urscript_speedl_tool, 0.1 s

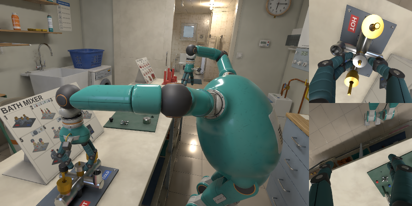R 245 300 1287, 0 100 1, -57 1 -82, 126, tips 0 -75 146, 12 74 147, -12 74 147. L -229 406 523, 3 100 1, -100 3 -4, 34, tips 0 27 145, 12 -25 147, -12 -25 147. Base. Camera 501, 1 33 95, 100 -5 0

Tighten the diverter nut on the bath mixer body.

speedl(in_tool([0.000, 0.000, 0.000, 0.00, 0.00, 0.00]), a=5) # right
rq_move(0) # right
set_thumb([0.000, 0.000, 0.000]) # right
set_index([0.000, 0.000, 0.000]) # right
set_middle([0.000, 0.000, 0.000]) # right
speedl(in_tool([0.000, 0.000, 0.000, -0.02, -0.06, -2.15]), a=5) # left
rq_move(186) # left
set_thumb([0.000, 0.000, 0.000]) # left
set_index([0.000, 0.000, 0.000]) # left
set_middle([0.000, 0.000, 0.000]) # left
set_base([0.000, 0.000, 0.00])
